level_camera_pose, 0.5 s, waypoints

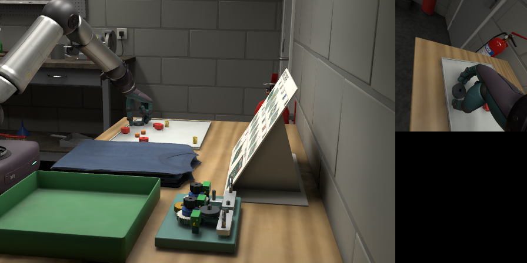R -215 388 1744, 0 100 1, 69 0 73, 48, tips 15 15 124, 24 78 125, 6 78 125, -10 40 66, -21 39 59. Base. Camera 412, 0 24 97, 100 -2 0
R446597686500600501569500573048t500500500i500500500m500500500r500500500l500500500 B500500500

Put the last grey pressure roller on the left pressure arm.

R446597686500600501569500573031t500509500i500491500m500494500
